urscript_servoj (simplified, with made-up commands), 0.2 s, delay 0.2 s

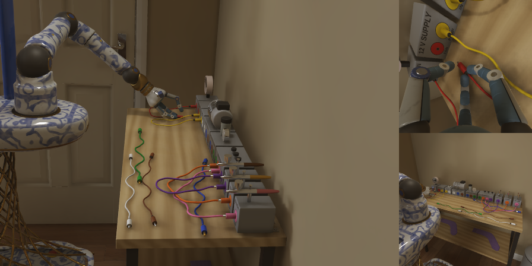R joints -85 71 -52 101 15 2 -117, 574 337 16, 75 -9 -65, -64 8 -76, 22, tips 0 -32 146, 12 5 146, -12 5 146. Torso joints 531. Base. Camera 420 -1585 660, 13 93 -35, 99 -11 6
servoj([-1.4909, 1.2370, -0.9156, 1.7613, 0.2555, 0.0420, -2.0467])
rq_move(215)
set_thumb([0.000, -0.032, 0.146])
set_index([0.012, 0.005, 0.146])
set_middle([-0.012, 0.005, 0.146])
set_torso([0.531])
set_base([0.000, 0.000, 0.0000])

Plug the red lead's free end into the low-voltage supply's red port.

servoj([-1.4944, 1.2331, -0.9147, 1.7723, 0.2544, 0.0357, -2.0462])
rq_move(200)
set_thumb([0.000, -0.033, 0.147])
set_index([0.013, 0.015, 0.148])
set_middle([-0.013, 0.015, 0.148])
set_base([0.000, 0.000, 0.0001])
